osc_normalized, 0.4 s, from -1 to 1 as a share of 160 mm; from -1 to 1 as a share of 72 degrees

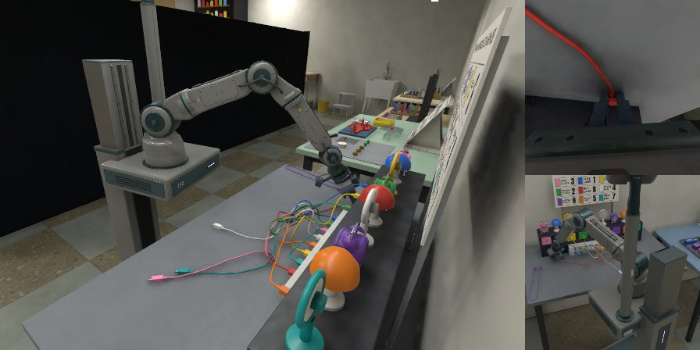R 761 196 16, 56 10 -82, -19 98 -1, 12. Camera 729 -751 526, -32 85 -42, 93 37 4

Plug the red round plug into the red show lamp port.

[-0.358, 0.058, 0.153, -0.004, 0.013, -0.045, 0.88]
